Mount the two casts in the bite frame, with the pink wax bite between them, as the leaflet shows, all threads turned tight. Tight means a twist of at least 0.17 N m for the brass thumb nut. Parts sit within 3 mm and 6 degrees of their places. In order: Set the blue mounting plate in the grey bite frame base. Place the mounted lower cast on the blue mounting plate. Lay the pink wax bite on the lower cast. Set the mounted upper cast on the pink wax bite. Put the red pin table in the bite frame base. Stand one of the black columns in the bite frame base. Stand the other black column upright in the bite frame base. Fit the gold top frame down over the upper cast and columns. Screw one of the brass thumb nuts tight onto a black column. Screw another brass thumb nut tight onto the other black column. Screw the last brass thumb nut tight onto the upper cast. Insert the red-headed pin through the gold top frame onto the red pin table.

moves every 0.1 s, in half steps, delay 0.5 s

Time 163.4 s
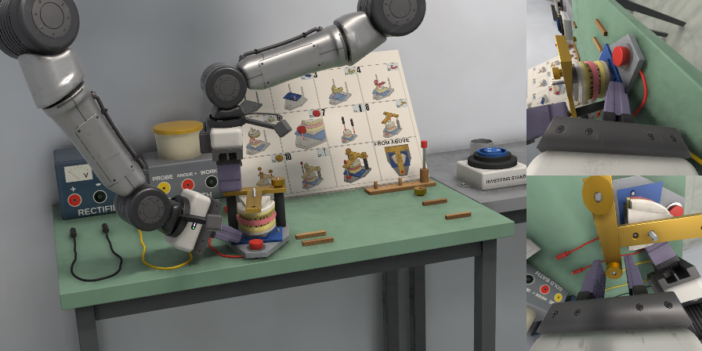C516 R479601597499600500526501404033e553529620 L481618579576548544459588475000e416520546

R498500501499382498500
R500500500498382501500
R500500500498380501500
R501500502499380498500
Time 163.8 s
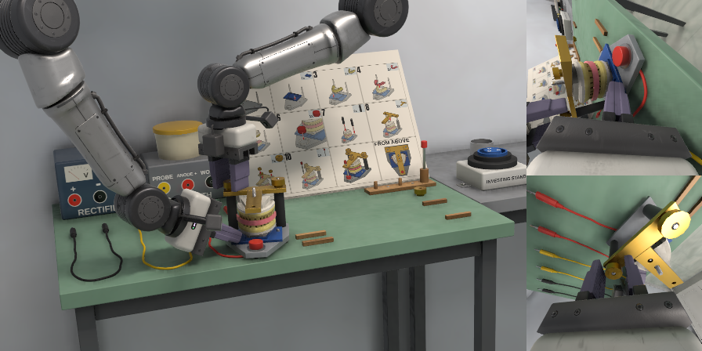C516 R479602597500600501591500459033e546528636 L481618579576548545459588475000e416520546

R498498501499384498500
R500498500500388500500
R502500499500398500500e473488517
R500500500499410498482e511504495
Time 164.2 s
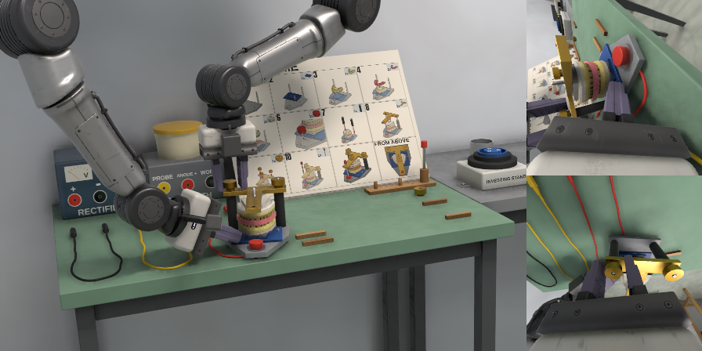C516 R479602597500600500590500544033e534525650 L481618579576548544459588475000e416520546

R502500499499430498500e525510487
R500500500500448500500e523508488
R503500501500470500500
hold
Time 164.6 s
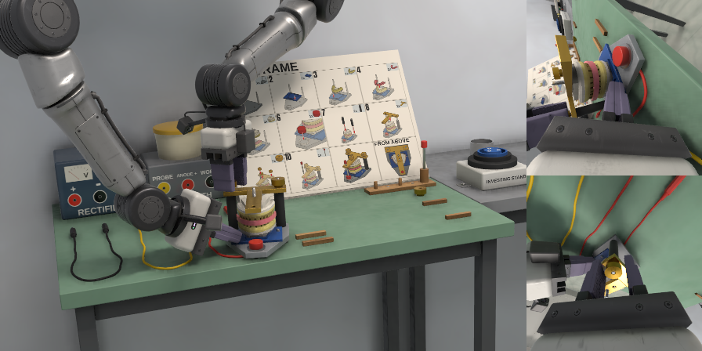C516 R479601597500600501529500596033e522521657 L481618579576548544459588475000e416520546

hold
hold
hold
hold
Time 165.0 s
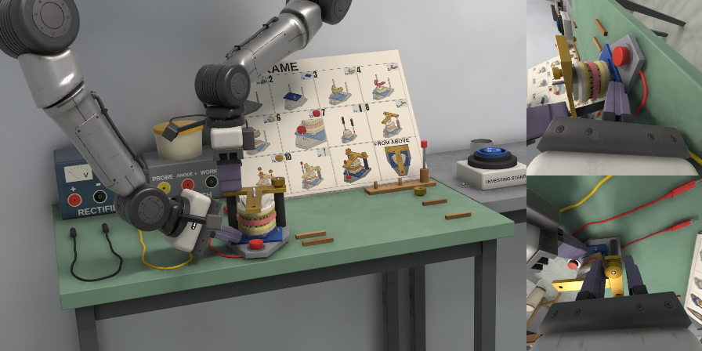C516 R479601597500600500489500599027e527522655 L481618579576548545459588475000e416520546

R498500501500550500500
R498500501500598500500
R503500501501618502500
R501500502501620502500
R501500502500622500500
R501500502500620500500
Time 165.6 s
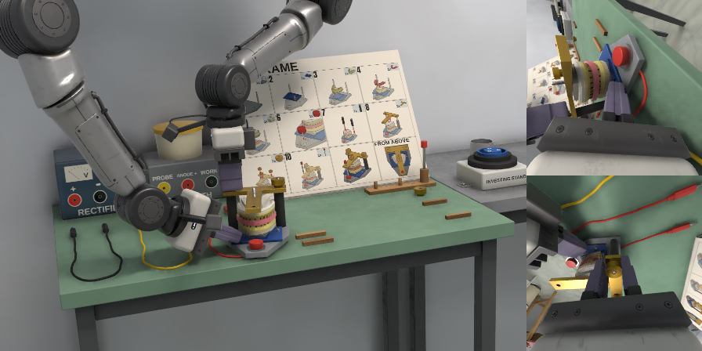C516 R479601597500600500492500600023e528523654 L481618579576548545459588475000e416520546

R501500502500620500500
R501500502500620500500
R501500502500620500500
R501500502500620500500
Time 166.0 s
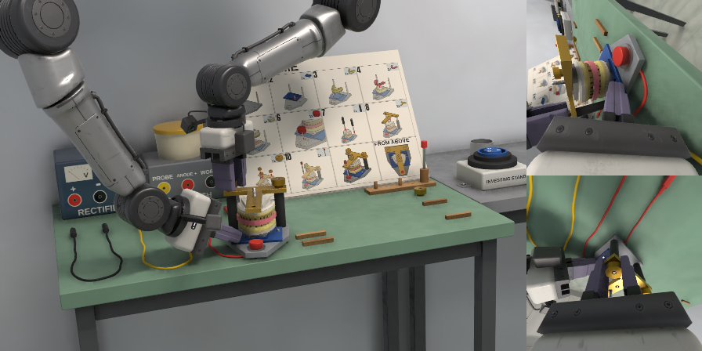C516 R479601597500600500571500571023e542528641 L481618579576548544459588475000e416520546

R501500502500620500500
R501500502500620500500
R501500502500620500500
R501500502500620500500
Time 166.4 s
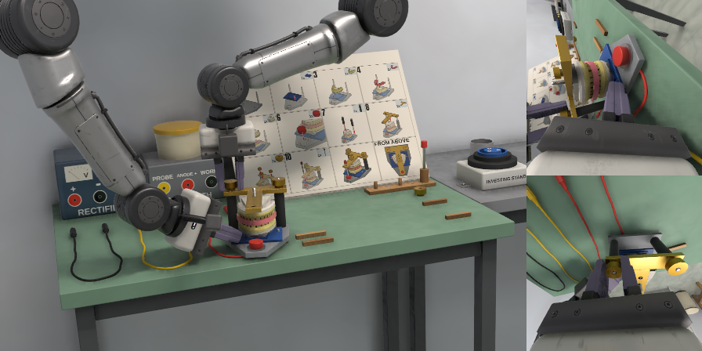C516 R479601597500600500599500490023e551529625 L481618579576548544459588475000e416520546

R501500502500620500500
R503500501500618500500
R503500501500620500490
R503500501500620500500
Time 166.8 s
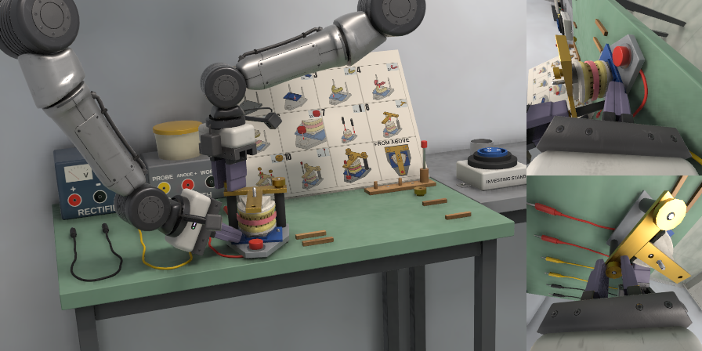C516 R479601597500600500555500416023e555527608 L481618579576548544459588475000e416520546

R500500500500620500500
R500500500500620500500
R500500500498620501500e458466430
R502500499498620501500
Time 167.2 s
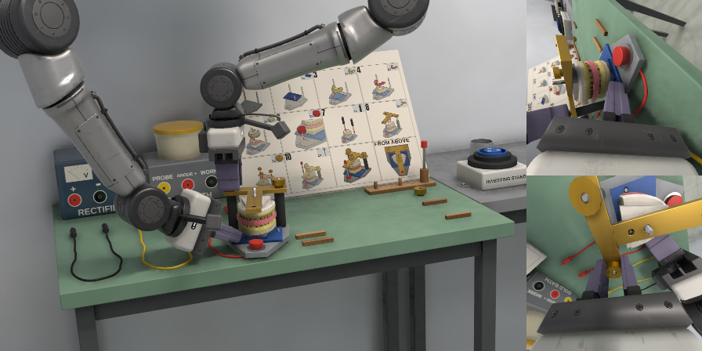C516 R479601597500600500470500405023e554523589 L481618579576548545459588475000e416520546

R502500499500618500500e466474460
R502500499500616500510e488492488
R501500502500614500500e501502502
R501500502498610501500e500502500
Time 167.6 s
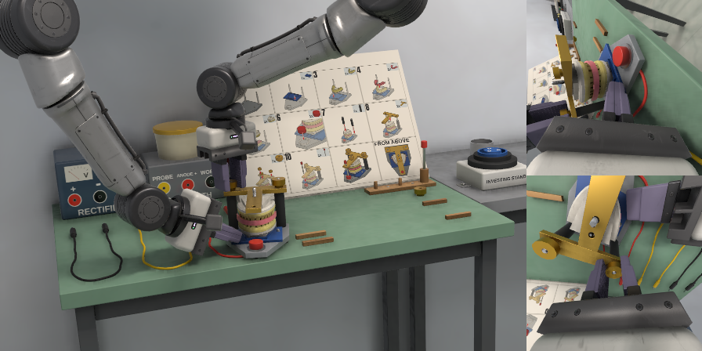C516 R479602597500600501407500463023e546516573 L481618579576548545459588475000e417520546

R500500500498576501500e496498498
R497498499500532500500
hold
hold
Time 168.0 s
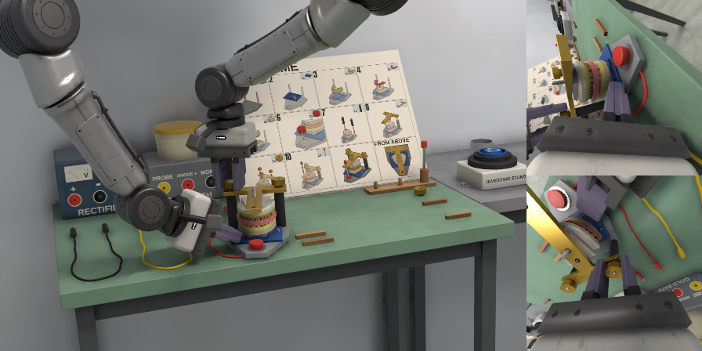C516 R479602597500600500412500547023e542512567 L481618579576548545459588475000e416521546

L500508500
R501500502
hold
hold
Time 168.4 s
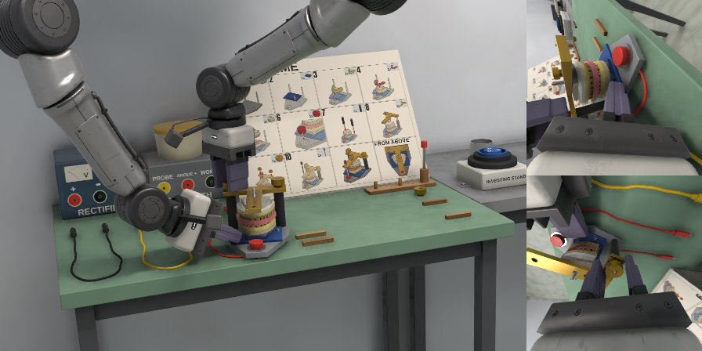C516 R479601597500600500441500581033e541512567 L481618579576548545459588475000e416520546

hold
R500500500500452500500
R500500500500402500500e546536556
R504502502500382500500
R503502501498380501500
R500500500498380501500e535534581
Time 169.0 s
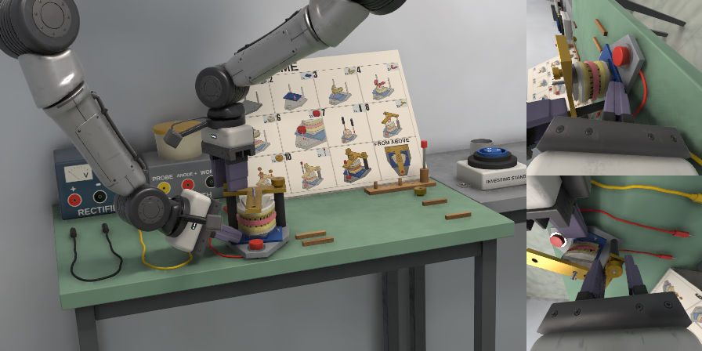C516 R479601597500600500440500580033e541512567 L481618579576548545459588475000e416520546

R500500500500380500500
R503502501500380500500
R502502499500382500500e514526585
R501500502500382500500
